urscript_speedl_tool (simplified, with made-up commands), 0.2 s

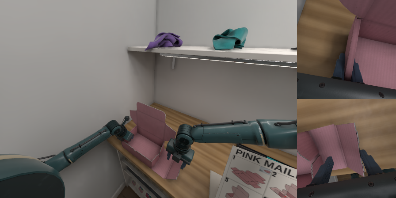R 135 522 268, -4 100 3, 82 5 -58, 62. L -122 568 455, 28 86 42, 82 2 -58, 9. Base. Head 19 31. Camera 593, 0 51 86, 100 0 0

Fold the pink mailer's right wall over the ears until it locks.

right: speedl(in_tool([0.003, -0.126, -0.043, 0.00, 0.00, 0.00]), a=5)
right: rq_move(115)
left: speedl(in_tool([0.000, 0.000, 0.000, 0.00, 0.00, 0.00]), a=5)
left: rq_move(255)
set_base([0.000, 0.000, 0.00])
set_head([0.00, 0.00])
